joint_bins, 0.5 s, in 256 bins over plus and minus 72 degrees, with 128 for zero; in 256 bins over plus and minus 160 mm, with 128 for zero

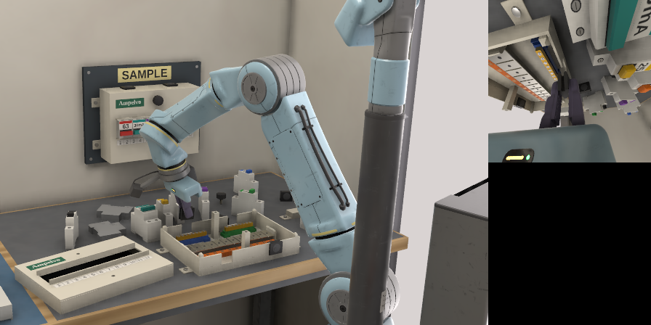R joints -6 26 -6 98 -36 72 95, 549 -39 72, -6 -28 -96, 96 -27 2, 12. Torso joints 392. Base. Camera -511 980 621, 63 -72 -28, -75 -66 4

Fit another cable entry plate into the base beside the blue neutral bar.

129 129 128 129 129 126 128 14 128 128 128 128
